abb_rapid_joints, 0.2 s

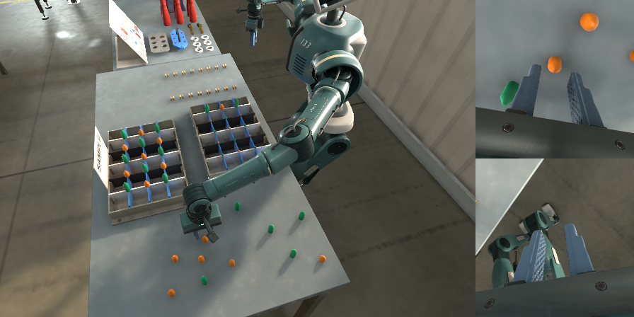R joints 117 97 -105 138 -83 101 64, 267 -358 171, 0 0 -100, -38 -93 0, 24. L joints 90 60 -112 42 -73 76 -95, 489 604 52, 0 0 -100, 97 25 0, 32. Torso joints 409. Base. Camera 398 1015 898, -3 -65 -76, -100 4 0
T_ROB_R: MoveAbsJ [117.4,97.2,-104.7,137.7,-82.7,100.9,63.9], vmax, fine, tool0;
T_ROB_R: g_MoveTo 23.6;
T_ROB_L: MoveAbsJ [90.4,60.1,-111.8,42.4,-73.5,76.1,-95.4], vmax, fine, tool0;
T_ROB_L: g_MoveTo 31.8;
Set_torso [408.7];
Set_base [0.0,0.0,0.0];

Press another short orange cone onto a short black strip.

T_ROB_R: MoveAbsJ [117.4,97.3,-104.7,137.7,-82.7,100.9,63.8], vmax, fine, tool0;
T_ROB_L: MoveAbsJ [86.1,58.9,-111.1,40.4,-71.9,72.8,-96.4], vmax, fine, tool0;
Set_base [0.0,0.1,0.0];
